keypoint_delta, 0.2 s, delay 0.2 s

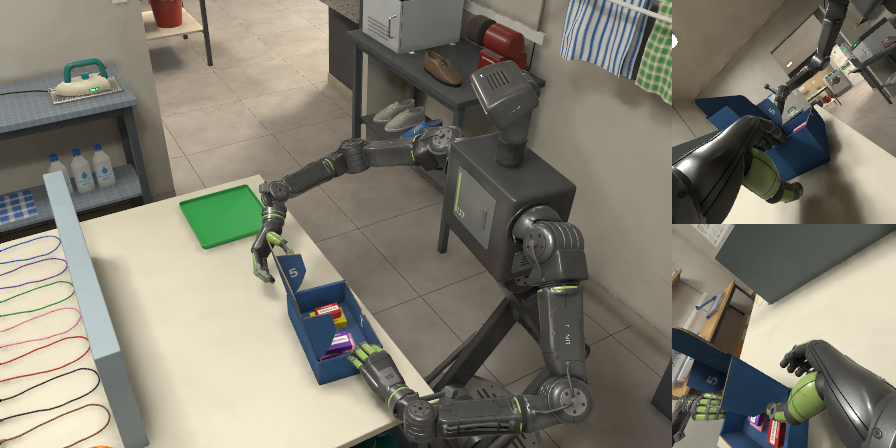R -144 1035 1207, 57 29 -77, -81 40 -44, 56, tips 15 11 125, 21 82 125, 4 82 125, -12 82 121, -28 85 109. L 76 1124 956, -34 71 61, 34 70 -63, 67, tips 15 -6 124, 21 -87 125, 4 -88 125, -13 -88 121, -27 -87 109. Base. Camera 1180, 0 60 80, 100 0 0

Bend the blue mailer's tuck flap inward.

R492437507484560516509534529t500511500i500489501m500489500r500490500l500488500 L499509503501495504508520488t500500500i502500500m500525496r500500500l500500500
